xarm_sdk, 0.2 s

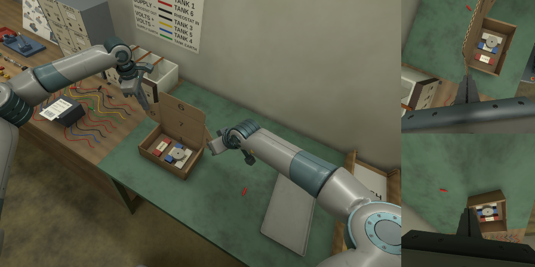R 703 -61 1012, 30 36 -89, -81 59 -4, 2. L 748 254 1048, 12 -20 -97, -94 -34 -4, 2. Base. Camera 244 -118 1687, 59 14 -80, 36 -93 10
right.set_servo_cartesian([703.2, -61.0, 1011.8, -177.6, 27.6, -124.9])
right.set_gripper_position(16)
left.set_servo_cartesian([748.4, 254.3, 1047.6, -177.5, -13.0, -70.8])
left.set_gripper_position(13)
base.move(0.0, 0.0, 0.0)

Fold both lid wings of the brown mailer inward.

right.set_servo_cartesian([687.2, -46.7, 1009.7, -176.7, 28.9, -141.7])
right.set_gripper_position(0)
left.set_servo_cartesian([729.1, 246.0, 1045.3, -177.0, -15.0, -53.7])
left.set_gripper_position(1)
